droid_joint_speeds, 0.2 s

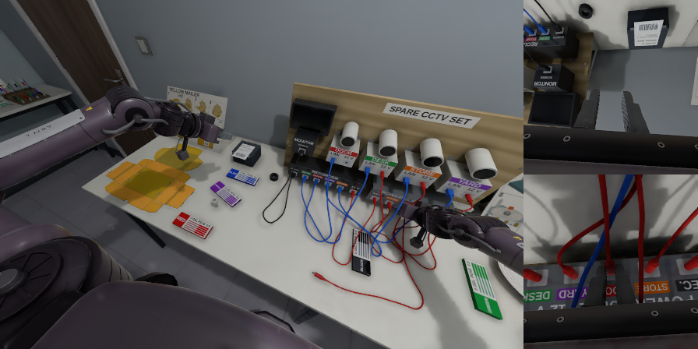R joints 78 52 -107 78 -20 -20 108, 694 -325 71, 71 0 -70, 0 100 0, 11. L joints 84 93 -75 119 -46 -5 100, 549 360 315, 76 -20 -62, 26 97 0, 28. Torso joints 747. Base. Head 24 46. Camera 124 34 659, 63 28 -72, 41 -91 0

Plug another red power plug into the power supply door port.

[-0.01, -0.04, 0.01, -0.05, 0.00, 0.00, 0.01, 1.00, 0.00, -0.01, 0.00, -0.01, 0.00, 0.00, 0.00, 0.75, 0.000, 0.000, 0.000, 0.00, 0.00, 0.00]
